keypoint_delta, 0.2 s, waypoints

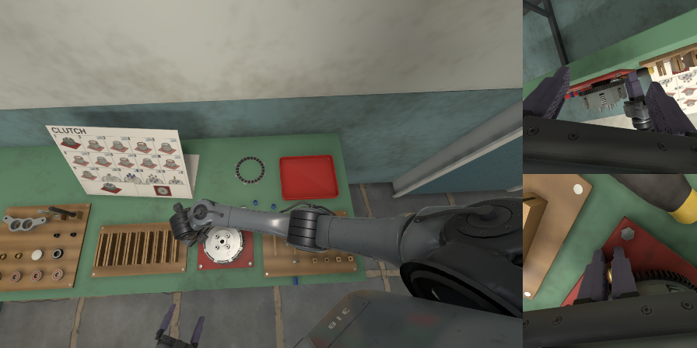R -218 886 108, 0 100 0, 67 0 74, 12. L -240 874 -148, 17 49 85, -81 -43 40, 94. Base. Head -39 69. Camera 1666, 0 93 36, 100 0 0

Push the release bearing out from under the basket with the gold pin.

R497501494508500508492500492 L500500499 B500500500
